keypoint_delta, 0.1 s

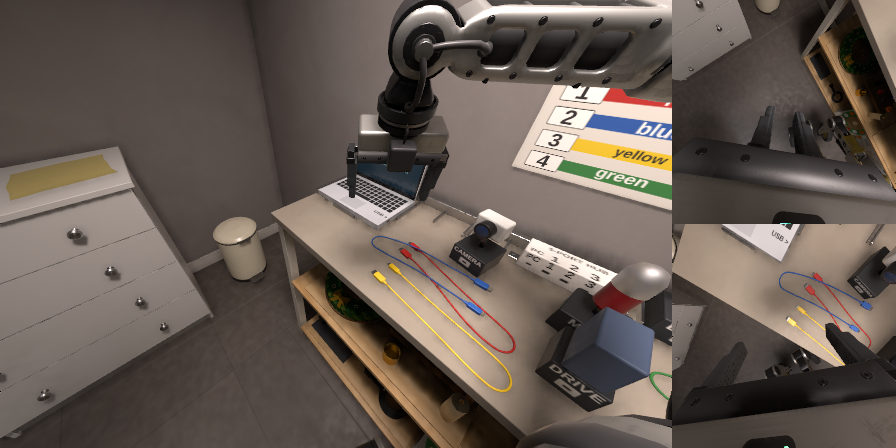R 89 194 337, 3 97 26, 100 -1 -9, 110. L -378 153 135, 2 94 35, 100 0 -4, 26. Base. Head -18 38. Camera 433, 0 62 78, 100 0 0

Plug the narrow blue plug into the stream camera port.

R502500499500500500500500500 L501500500500500500500500500 B499500494
